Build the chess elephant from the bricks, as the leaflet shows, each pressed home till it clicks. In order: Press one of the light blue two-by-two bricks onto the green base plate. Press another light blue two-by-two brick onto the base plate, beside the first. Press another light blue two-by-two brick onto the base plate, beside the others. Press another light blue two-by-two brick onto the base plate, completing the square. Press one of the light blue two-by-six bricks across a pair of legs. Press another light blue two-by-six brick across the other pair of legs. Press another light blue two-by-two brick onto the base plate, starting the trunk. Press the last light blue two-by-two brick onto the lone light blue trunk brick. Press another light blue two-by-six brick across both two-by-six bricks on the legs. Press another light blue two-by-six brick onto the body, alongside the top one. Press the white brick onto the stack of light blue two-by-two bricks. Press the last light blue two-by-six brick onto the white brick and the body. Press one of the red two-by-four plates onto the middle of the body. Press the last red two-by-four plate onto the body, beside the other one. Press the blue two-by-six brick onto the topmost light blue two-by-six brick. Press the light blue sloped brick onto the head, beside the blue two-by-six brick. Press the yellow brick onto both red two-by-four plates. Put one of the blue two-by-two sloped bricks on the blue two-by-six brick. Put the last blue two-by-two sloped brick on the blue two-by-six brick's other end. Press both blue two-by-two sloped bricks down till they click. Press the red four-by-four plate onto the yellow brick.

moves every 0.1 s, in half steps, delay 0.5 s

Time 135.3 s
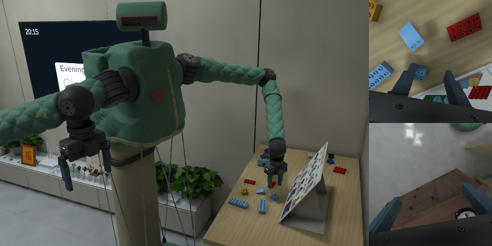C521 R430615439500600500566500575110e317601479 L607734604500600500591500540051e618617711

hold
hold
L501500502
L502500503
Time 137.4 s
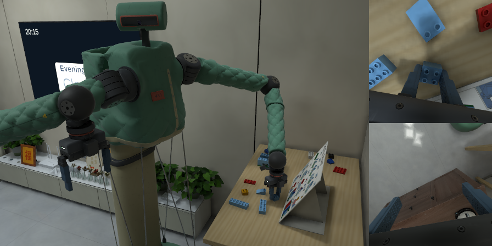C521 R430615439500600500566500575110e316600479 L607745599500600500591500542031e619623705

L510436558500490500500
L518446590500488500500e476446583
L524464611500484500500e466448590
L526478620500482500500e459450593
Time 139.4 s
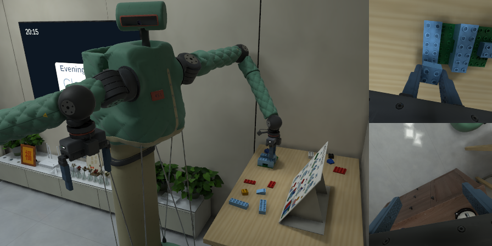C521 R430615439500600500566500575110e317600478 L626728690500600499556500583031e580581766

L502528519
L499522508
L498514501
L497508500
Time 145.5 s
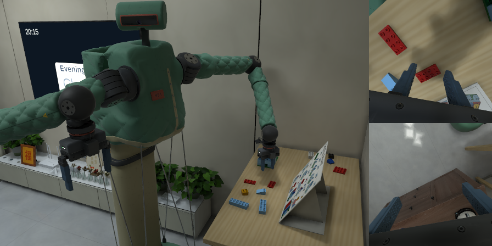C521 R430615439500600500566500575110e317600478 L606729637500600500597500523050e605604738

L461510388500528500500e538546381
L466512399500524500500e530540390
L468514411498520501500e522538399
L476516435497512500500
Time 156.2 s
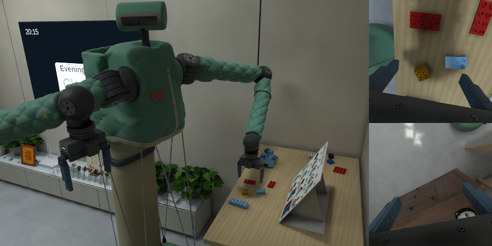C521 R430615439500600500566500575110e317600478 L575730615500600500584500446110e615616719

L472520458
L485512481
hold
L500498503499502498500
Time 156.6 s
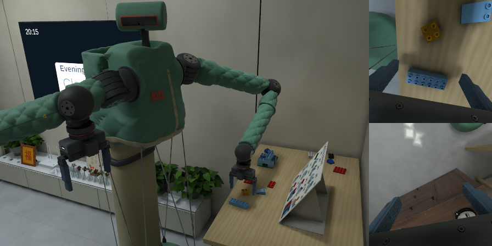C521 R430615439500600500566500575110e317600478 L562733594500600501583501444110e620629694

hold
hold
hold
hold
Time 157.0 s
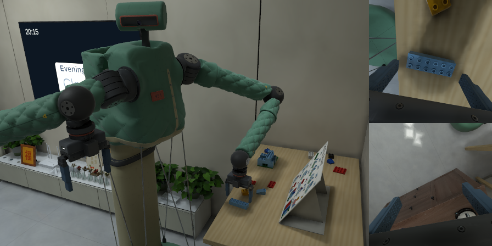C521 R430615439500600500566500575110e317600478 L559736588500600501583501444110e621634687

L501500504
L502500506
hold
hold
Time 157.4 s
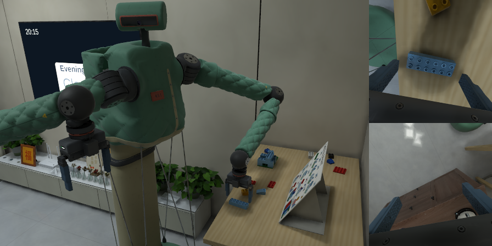C521 R430615439500600500566500575110e317600479 L559736588500600500583500444110e621634687

hold
L501518502
L501536502
L498538501
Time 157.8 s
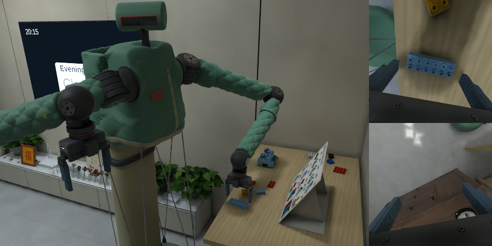C521 R430615439500600500566500575110e317600478 L559737589500600500583500444110e621634687

L498528501
L498516504
L500506503498500501460
L501502502498498501460
L501500502500498500460
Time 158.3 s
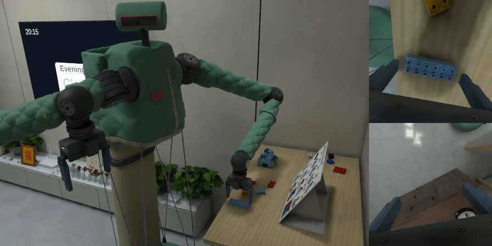C521 R430615439500600500566500575110e317600478 L559742588500600500583500444110e620637686

L500498503500500500460
L500494503500500500490
L505468509500494500490
L510442523500488500490
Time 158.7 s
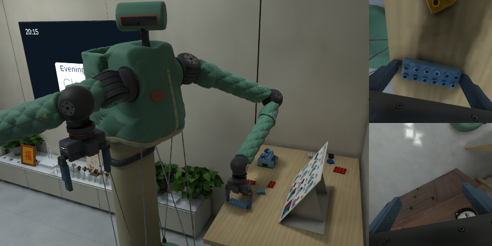C521 R430615439500600500566500575110e317600478 L559745589500600500583500444104e619638686

L526434553500476500500e502450567
L542442586500466500500e492438603
L552460604500460500500e480436620
L558474612500454500500e469436626
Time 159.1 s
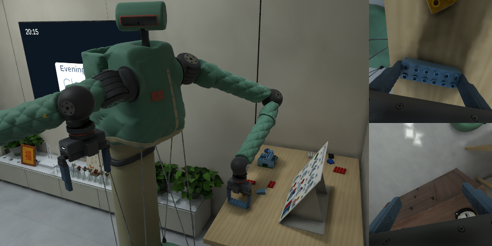C521 R430615439500600500566500575110e317600478 L559744589500600500583500445095e619637687

L558484612500450500500e462436619
L559488614500448500500
L557488611500448500500
L559488611500444500500
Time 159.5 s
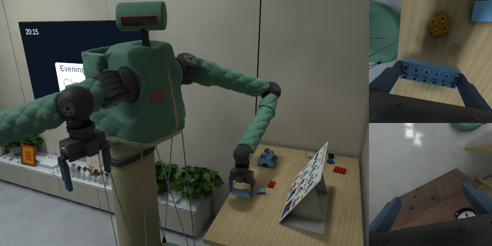C521 R430615439500600500566500575110e317600479 L566732601500600500592500462095e617625708

L559488614500442500500
L558488612500444500500
L558488612500444500500
L559488614500444500500
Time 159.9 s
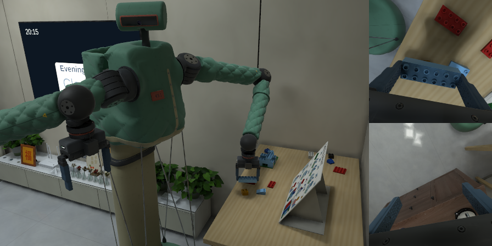C521 R430615439500600500566500575110e316600479 L578729625500600500600500498095e607610733

L560488615502446499500
L559488614502448499500
L559488611500452500500e446452548
L558490609500456500500
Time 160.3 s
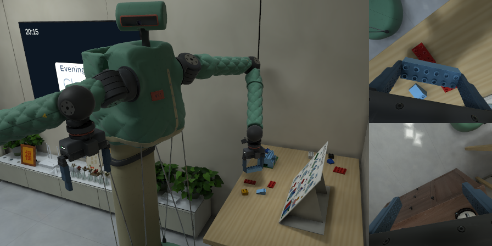C521 R430615439500600500566500575110e317600478 L591726648500600500592500538095e595595752

L554496605499462498500
L546506594500468500500
L532518566502480499500
L522526541502488499500
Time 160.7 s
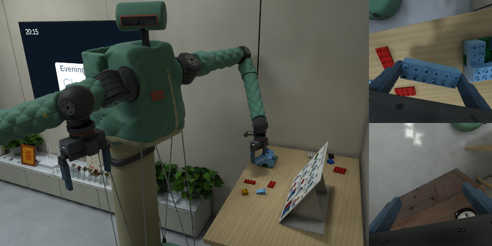C521 R430615439500600500566500575110e317600478 L603724672500600500570500571095e583582764

L509528518
L501522507
L497514502
L498508501
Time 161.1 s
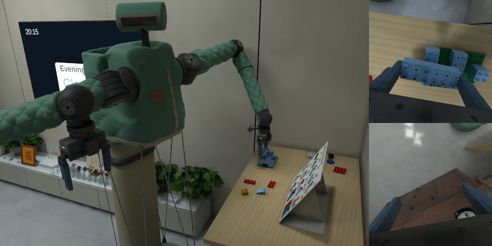C521 R430615440500600500566500575110e317600478 L614725693500600500549500587095e576576768

L497504500
L499502498
hold
hold
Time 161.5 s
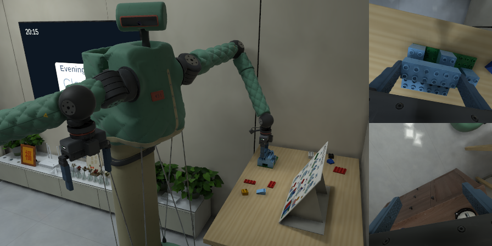C521 R430615439500600500566500575110e317600478 L616730696500600500546500589095e578578767

L498498501
hold
hold
hold
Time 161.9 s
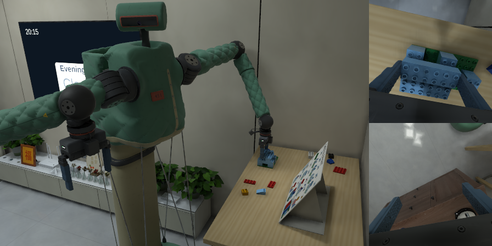C521 R430615440500600500566500575110e317600478 L616732696500600500547500589095e579579766

L497496500
hold
hold
L497498500
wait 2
L503500500
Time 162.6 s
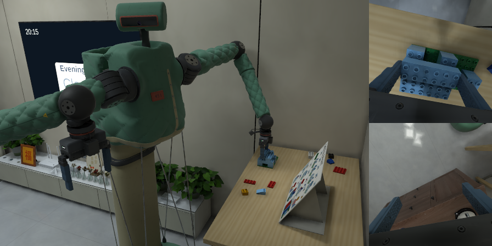C521 R430615440500600500566500575110e317600478 L616732696500600500547500588095e579579766

L504504499
L503506498
L500506500
hold
L495500504
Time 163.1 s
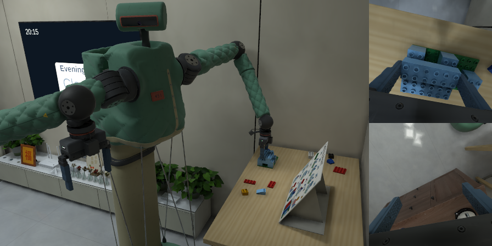C521 R430615439500600500566500575110e317600478 L616732696500600500547500588095e579579766

L497500500
L499500498
L503502500
L504502505
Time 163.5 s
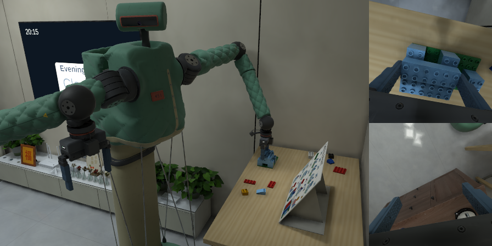C521 R430615439500600500566500575110e317600478 L617733695500600500547500588095e580580766

L501506504
L498510501
L498518501
L498524501
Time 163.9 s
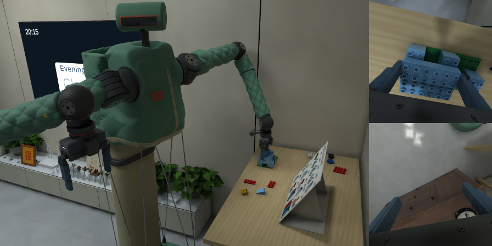C521 R430615439500600500566500575110e317600478 L616733695500600500547500588095e580580765

hold
hold
L497508502
L497500502498500501512
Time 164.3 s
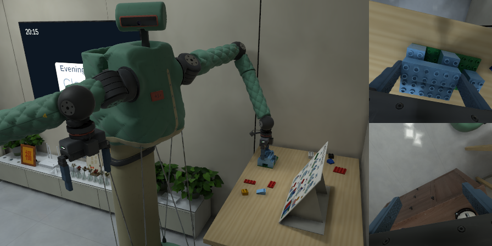C521 R430615439500600500566500575110e317600478 L617733696500600500547499588095e581580765

L497498502
hold
L497498500
L497492500500498500500
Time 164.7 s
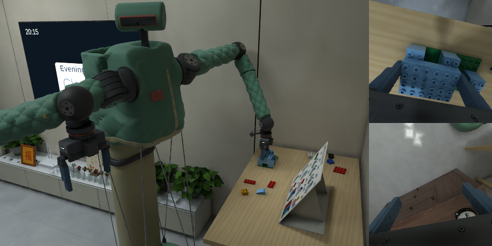C521 R430615439500600500566500575110e317600478 L617734696500600500547500588095e581581765

L497468500500494500500
L502440503500488500496e469478522
L521418507500472500500e460472527
L546416510500456500480e465478523
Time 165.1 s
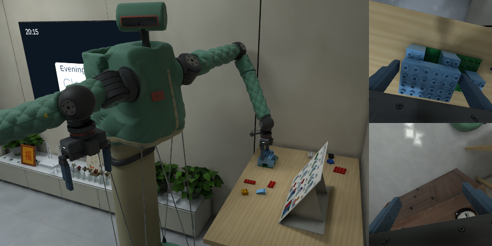C521 R430615440500600500566500575110e317600478 L617734696500600500547500588107e581580765

L575444517500444500500
L603478524500438500482
L615510524500432500500
L617524525500426500482
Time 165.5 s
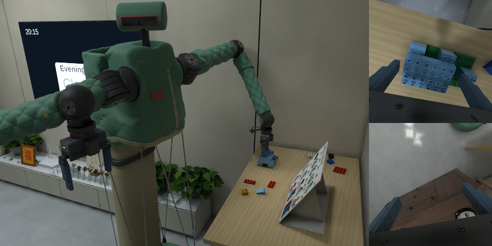C521 R430615440500600500566500575110e317600478 L619723696500600500537500593103e575576769

L611530525500426500500
L611530525499424498500
L609528526500426497500
L609528526502426499500
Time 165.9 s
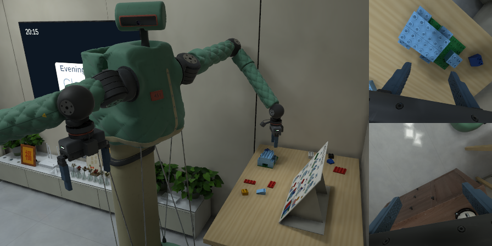C521 R430615439500600500566500575110e317600478 L638717700500600500493500600069e576577768

L607528526502432499500
L608530524502436499500
L599530522500448497500
L586530519500458497500
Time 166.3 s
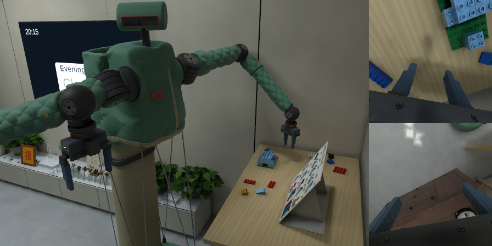C521 R430615440500600500566500575110e317600478 L663724705499600499441500581051e586585761

L562528517502472499500
L543524512502484499500e534532456
L521514507
L506502501500498497500
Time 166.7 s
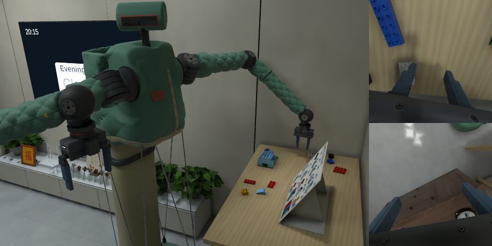C521 R430615440500600500566500575110e317600478 L685731710499600499411500546051e597595750

hold
hold
hold
hold
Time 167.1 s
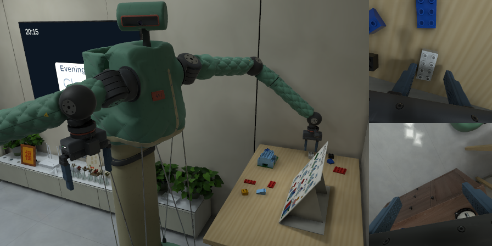C521 R430615440500600500566500575110e317601478 L696737713499600499406500533051e603601742

L501516502502502499500
L505534503502504499500
L503536500
L501526502
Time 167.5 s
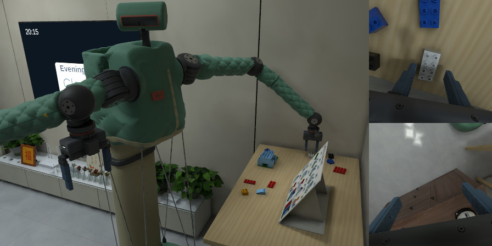C521 R430615440500600500566500575110e317600478 L696737713500600499405500532051e603601742

L497514500500500500500
L497504500500500500460
L497496500500500500460
L497496500500500500460
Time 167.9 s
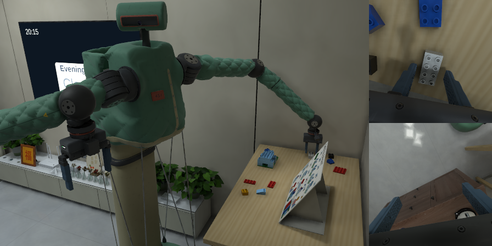C521 R430615440500600500566500575110e317600478 L697743713500600500406500534051e605605739

L497496500500500500490
L497492500500502500490
L490466500500510500490
L478440502500524500500
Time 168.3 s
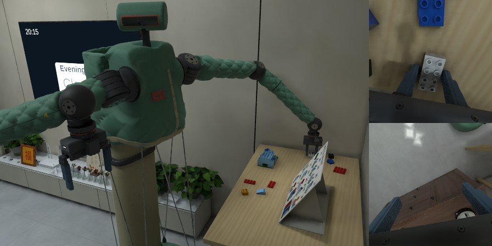C521 R430615440500600500566500575110e317600478 L697745713500600500406500534031e605606738

L447428504500546500500
L411432504500568500500
L388448504500584500500
L383464503498590501500
